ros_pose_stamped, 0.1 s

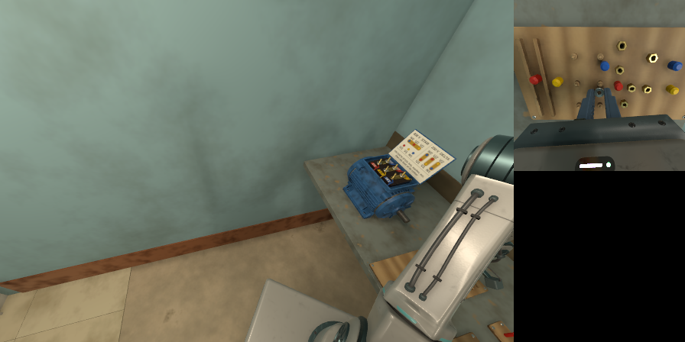R 440 -286 22, 0 0 -100, -67 75 0, 16. Base. Camera -2 180 749, 64 26 -73, 38 -92 0
pose: {position: {x: 0.4396, y: -0.2859, z: 0.0224}, orientation: {x: 0.356, y: -0.934, z: -0.002, w: 0.002}}
gripper: {position: 0.0159}
base: {forward: 0.0000, left: 0.0000, turn_left: 0.000}

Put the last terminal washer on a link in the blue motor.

pose: {position: {x: 0.4459, y: -0.2801, z: 0.0593}, orientation: {x: 0.356, y: -0.934, z: -0.002, w: 0.002}}
gripper: {position: 0.0001}
